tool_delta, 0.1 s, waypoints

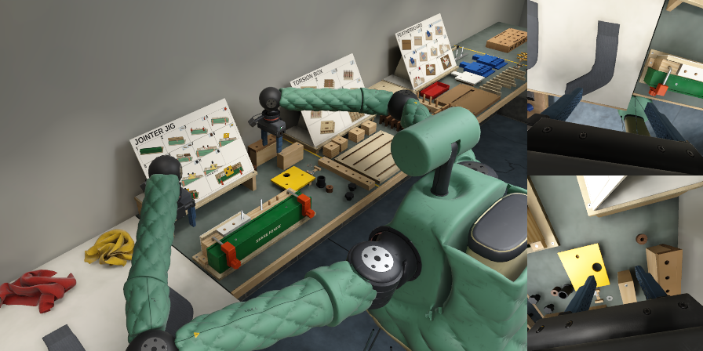R 1 1119 1791, 0 100 -1, -69 1 72, 69. L -278 990 1137, 0 100 0, 72 0 70, 110. Base. Camera 1264, -2 58 82, 100 3 0

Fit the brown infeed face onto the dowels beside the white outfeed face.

R467551506499500500500 L500500501500500500500 B500500500
